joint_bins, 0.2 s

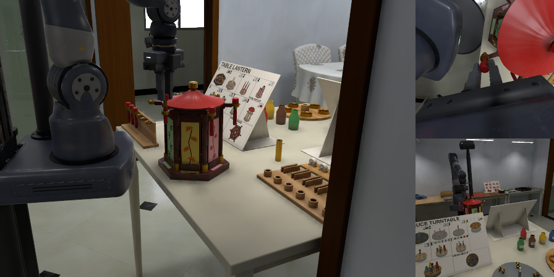R joints -27 -1 122 0 60 75, 266 108 259, -1 0 -100, 73 68 -1, 18. Torso joints 541. Base. Camera 216 -892 483, 16 93 -33, 99 -16 1

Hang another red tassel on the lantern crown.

128 136 134 128 115 128 24 128 128 128 128
